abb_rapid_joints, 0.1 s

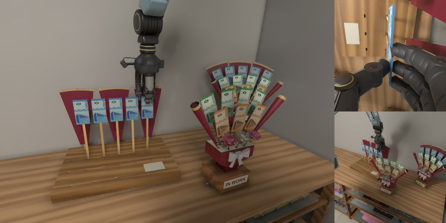R joints 6 61 4 80 -8 33 14, 866 -55 295, 10 -2 -99, 97 -21 11, 0, tips 0 -11 177, 30 9 178, 0 11 179, -30 10 178. Torso joints 823. Base. Camera 188 232 490, 82 -47 -33, -49 -87 3
MoveAbsJ [6.1,61.3,4.0,80.4,-8.0,32.5,14.1], vmax, fine, tool0;
g_MoveTo 0.0;
Set_thumb [0.0,-11.4,176.8];
Set_index [30.3,9.2,178.2];
Set_middle [0.0,10.5,178.8];
Set_ring [-30.3,9.5,178.5];
Set_torso [822.6];
Set_base [0.0,0.0,0.0];

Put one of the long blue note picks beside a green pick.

MoveAbsJ [6.3,59.6,4.1,80.6,-7.9,34.0,13.9], vmax, fine, tool0;
g_MoveTo 0.5;
Set_thumb [0.0,2.6,168.8];
Set_index [30.3,4.2,175.2];
Set_middle [0.0,3.5,174.8];
Set_ring [-30.3,3.5,175.5];
